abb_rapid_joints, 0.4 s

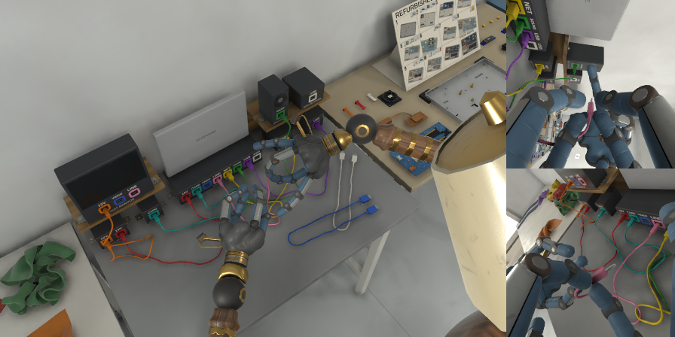R joints 69 55 -92 110 -83 46 -48, 686 -97 193, 31 85 -42, -10 -41 -90, 3, tips 0 -11 163, 116 0 177, 0 11 163, -115 0 177. L joints 78 30 -114 113 48 -4 -146, 677 -28 182, 71 -70 9, 53 61 59, 25, tips 0 22 179, 22 0 178, 0 -22 179, -22 0 179. Torso joints 352. Base. Camera 87 302 1184, 52 -31 -80, -56 -83 -5
T_ROB_R: MoveAbsJ [68.6,54.8,-92.0,109.5,-83.5,46.1,-48.0], vmax, fine, tool0;
T_ROB_R: g_MoveTo 2.9;
T_ROB_R: Set_thumb [0.0,-11.3,163.4];
T_ROB_R: Set_index [116.0,0.1,177.2];
T_ROB_R: Set_middle [-0.2,11.2,163.2];
T_ROB_R: Set_ring [-115.4,0.2,176.6];
T_ROB_L: MoveAbsJ [78.4,30.3,-114.0,113.0,47.7,-3.7,-146.3], vmax, fine, tool0;
T_ROB_L: g_MoveTo 24.7;
T_ROB_L: Set_thumb [0.0,22.0,178.8];
T_ROB_L: Set_index [21.8,0.0,178.5];
T_ROB_L: Set_middle [0.0,-22.2,178.8];
T_ROB_L: Set_ring [-22.1,0.1,179.0];
Set_torso [351.6];
Set_base [0.0,0.0,0.0];

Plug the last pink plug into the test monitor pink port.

T_ROB_R: MoveAbsJ [69.8,42.2,-88.9,103.0,-71.5,47.5,-68.7], vmax, fine, tool0;
T_ROB_R: g_MoveTo 0.0;
T_ROB_R: Set_thumb [0.0,0.5,153.4];
T_ROB_R: Set_index [116.8,0.1,176.7];
T_ROB_R: Set_middle [-0.2,-7.6,147.3];
T_ROB_L: MoveAbsJ [72.1,35.7,-112.7,111.4,50.3,0.7,-144.1], vmax, fine, tool0;
T_ROB_L: g_MoveTo 25.1;
T_ROB_L: Set_thumb [0.0,22.7,179.1];
T_ROB_L: Set_index [21.8,0.0,178.4];
T_ROB_L: Set_middle [0.0,-22.6,179.0];
T_ROB_L: Set_ring [-22.4,0.1,179.2];
